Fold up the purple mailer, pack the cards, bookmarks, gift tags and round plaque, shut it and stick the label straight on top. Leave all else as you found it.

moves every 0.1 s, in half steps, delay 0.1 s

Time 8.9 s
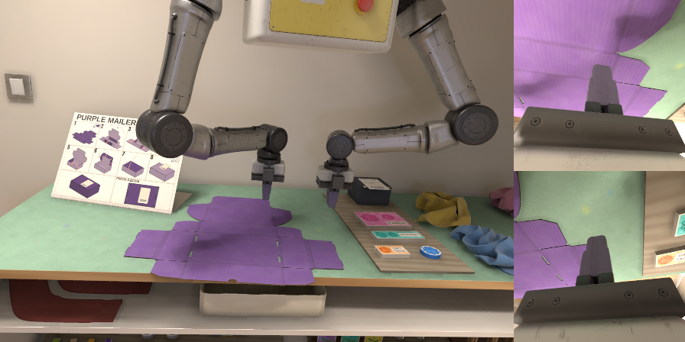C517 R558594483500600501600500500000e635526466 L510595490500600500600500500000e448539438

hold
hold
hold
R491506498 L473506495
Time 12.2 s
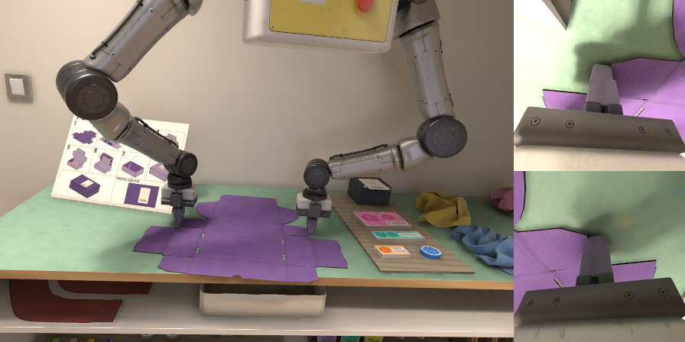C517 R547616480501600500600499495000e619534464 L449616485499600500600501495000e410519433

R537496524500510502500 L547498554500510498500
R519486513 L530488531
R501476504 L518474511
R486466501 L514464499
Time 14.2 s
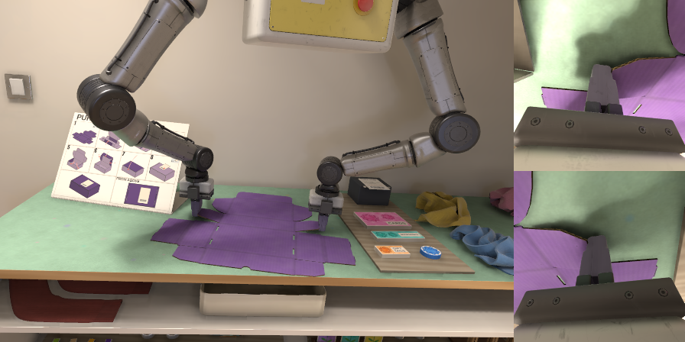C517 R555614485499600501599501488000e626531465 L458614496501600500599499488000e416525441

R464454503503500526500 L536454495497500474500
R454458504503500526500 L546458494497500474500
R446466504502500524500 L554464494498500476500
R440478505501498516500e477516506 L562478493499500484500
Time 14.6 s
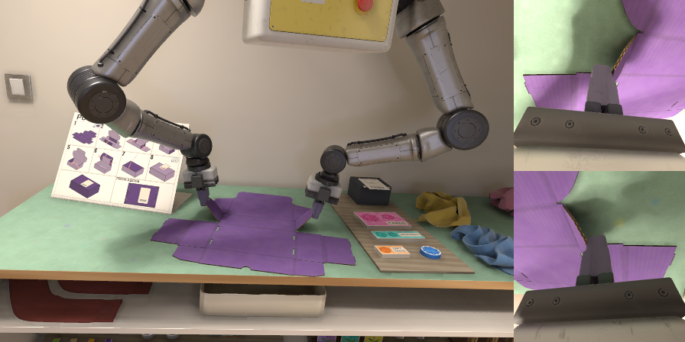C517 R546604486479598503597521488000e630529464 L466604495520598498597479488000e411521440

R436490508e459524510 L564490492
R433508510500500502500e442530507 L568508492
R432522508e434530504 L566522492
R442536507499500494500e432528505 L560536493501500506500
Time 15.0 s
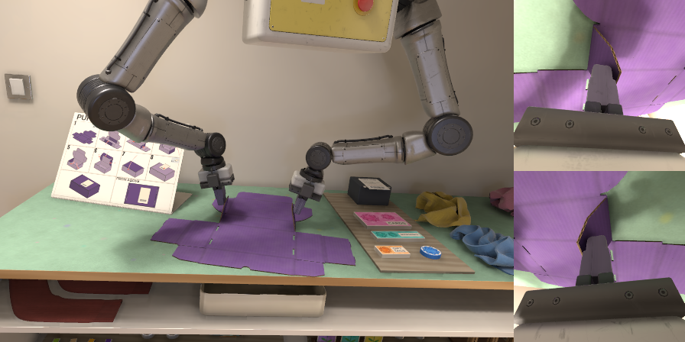C517 R534603487474597503596526489000e621533465 L478603494525597497596475488000e416525440

R454542504498500488500e432526507 L548544495502500512500
R470544504499500484500e438520507 L532546496501500514500
R482540501499500484500e449514508 L518540497501500516500
R490526502498500490500 L508524499
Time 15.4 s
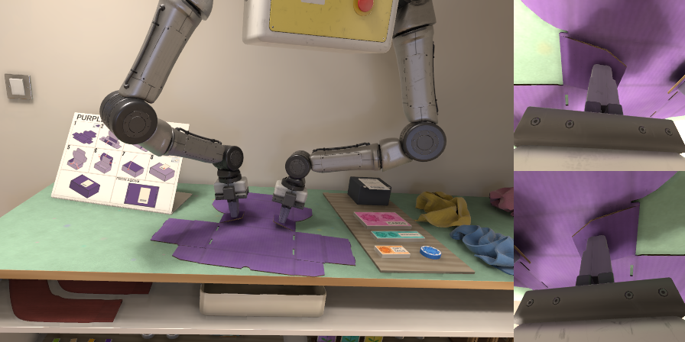C517 R524612488483599503598517489000e607539466 L489612493517599498598483488000e428532441

R498506500 L502506500
R510484498500500502500 L490484500500500498500
R524464498501500506500 L478464502499500494500
R542454494501500506500 L458452504
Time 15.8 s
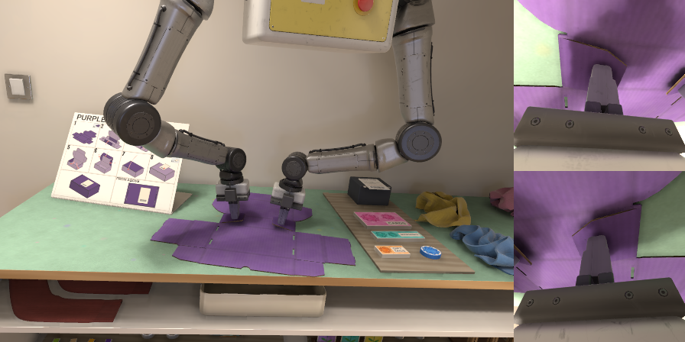C517 R525612488485599502598515489000e605539467 L488612493515599498598485488000e429533441

R557456491500500502500 L442454507
R572468483499500492500 L427470501501500506500
R576484470497500486500e556476485 L419486489503500514500
R557502436499500486500e537478469 L428502452503500514500
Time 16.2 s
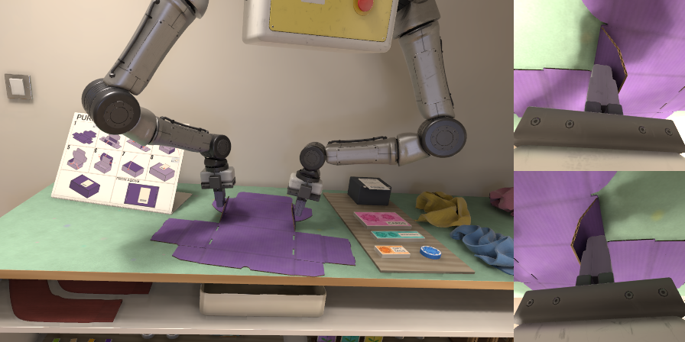C517 R537604485487599502598513489000e617535464 L475604493513599499598487488000e419527439

R535514404500500490500e519478448 L444512415502500510500
R521518384499500494500e507478438 L454518393499500506500
R520518387499500494500e503478438 L456518394501500506500
R520518388499500494500e499478441 L457518398501500506500
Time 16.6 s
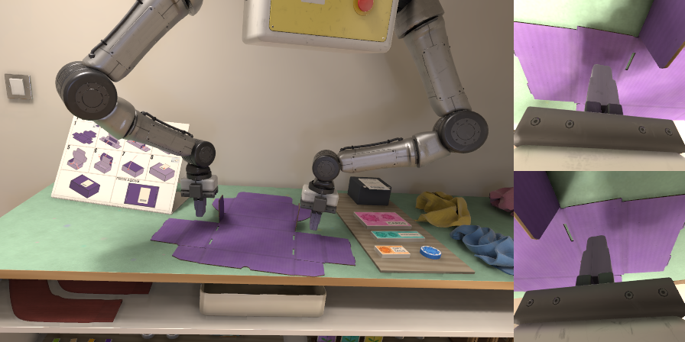C517 R545606465494600501599507489000e623530455 L463606475506600499599494488000e411518429

R518516387499500494500e496478444 L456518394501500506500
R518516389499500494500e492480447 L456518396501500506500
R517518397499500494500e489480451 L457516402501500506500
R515518418e489486463 L465518423501500504500
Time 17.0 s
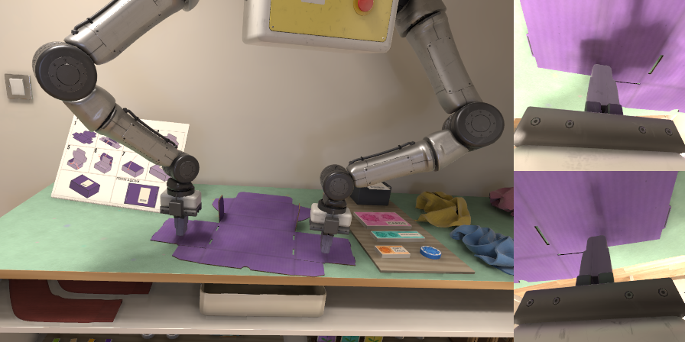C517 R548610444498600501599502488000e622525442 L455610455502600500599498488000e406509418

R509520441499500496500e487494476 L476522447499500504500
R507526470 L487526476
R502528489 L496528491
R500518502 L500520498
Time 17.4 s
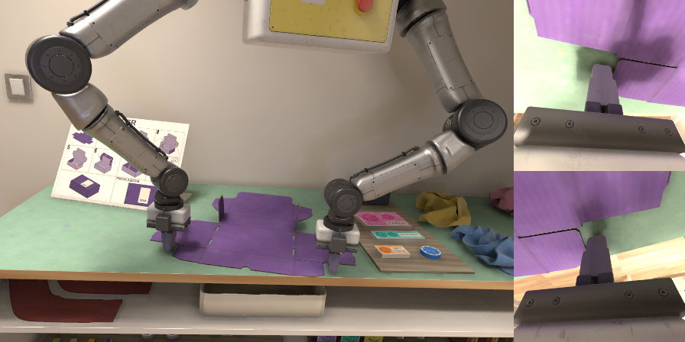C517 R551615430501600500599499489000e619524437 L449615443500600500599500488000e406506413

R500506502
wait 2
R494504501 L506504501
R488504502 L512504500
R484504503 L516504499
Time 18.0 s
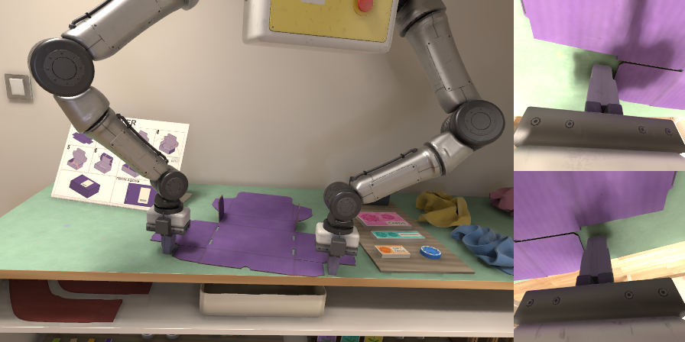C517 R551616430501600500599499489000e618524437 L449616443499600500599501488000e407507413

R484504503 L518504499
R492500501 L514498499
R492494501 L512492498
R494482501 L504482499
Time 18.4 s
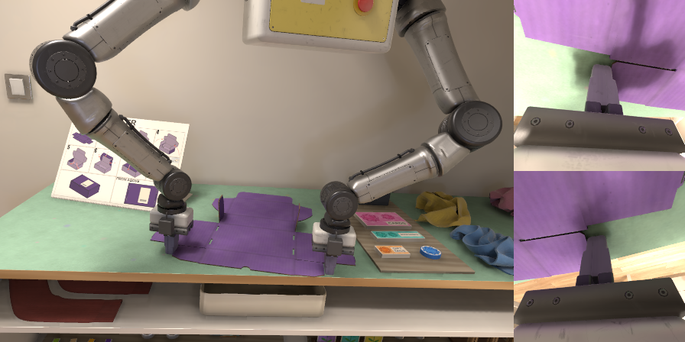C517 R549616431501600500599499489000e616525436 L451616443499600500599501488000e408508412

R492472501 L508474499
R486464503 L514466499
R482462503 L518460499
R482468501 L518468497
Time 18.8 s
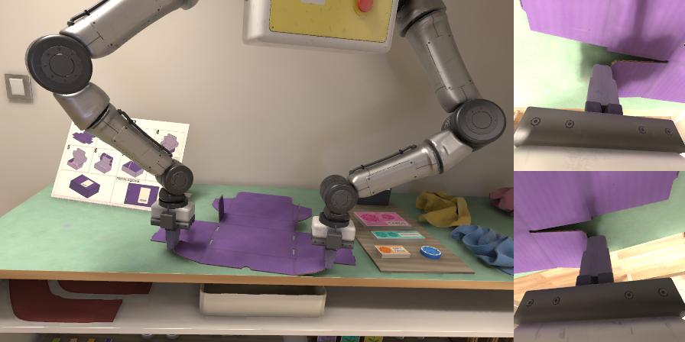C517 R548611431501600500599499489000e618523435 L452611443499600500599501488000e407505411

R488482502 L512482498
R508508499e508502509 L492508499
R526532497e511504516 L476532502
R524544500e503506516 L476544504
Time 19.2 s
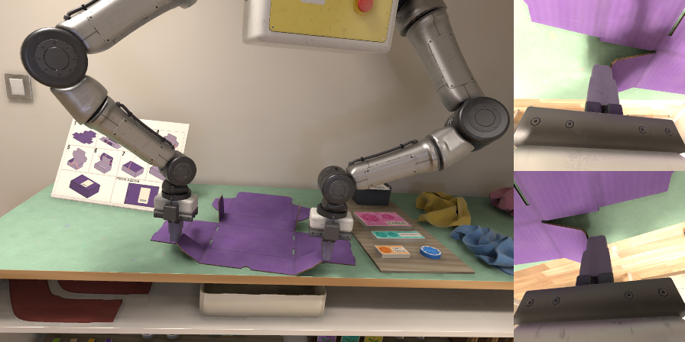C517 R547608431501600500599499488000e618523434 L453608442499600500599501488000e405503411

R512542500e492510510 L488542502
R502526500e491508506 L496526501
L500510500
hold
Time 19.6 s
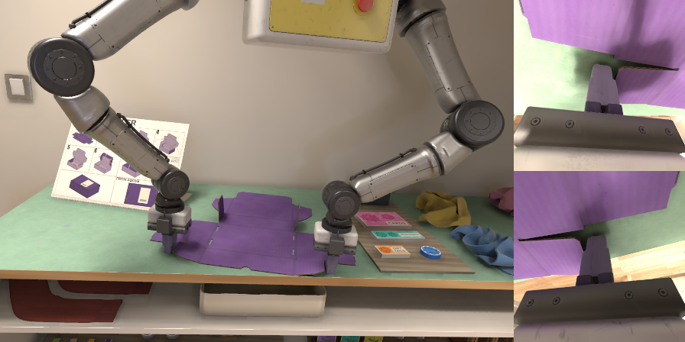C517 R550616431501600500599499489000e618524437 L450616443500600500599500488000e407507413

hold
R494500499 L508498499
R486498501500500502500 L514496497
R482484501501500508500 L517484495501498492500
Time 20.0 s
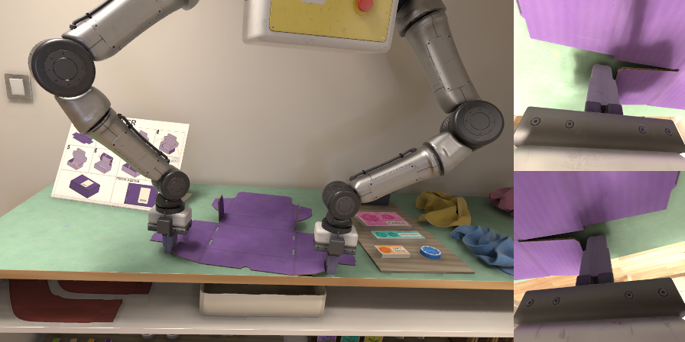C517 R550616431501600500599499489000e617524437 L451616443500600500599500488000e408507412

R482466501503500516500 L518468497499498484500
R472456503502500524500 L528456495498500476500
R462454505503500526500 L538454495497500472500
R452458505503500526500 L548458495497500472500
